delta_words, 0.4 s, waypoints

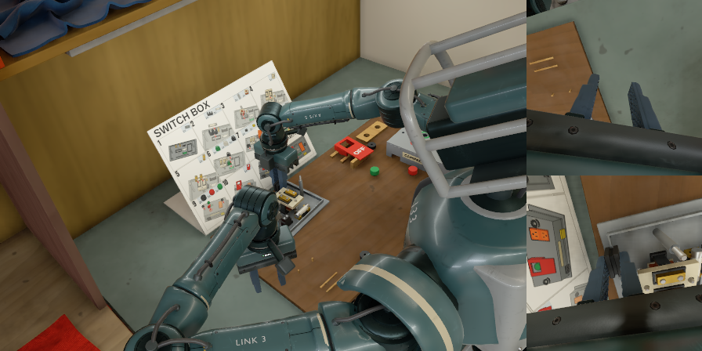R -65 909 1038, 0 100 0, 75 0 -67, 16. L -85 814 639, 0 100 0, -96 0 -28, 39. Base. Camera 957, -8 64 76, 99 12 0

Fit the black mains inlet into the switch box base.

R down 7 away 2 tipaway 0 close 5 L away 1 B500500500
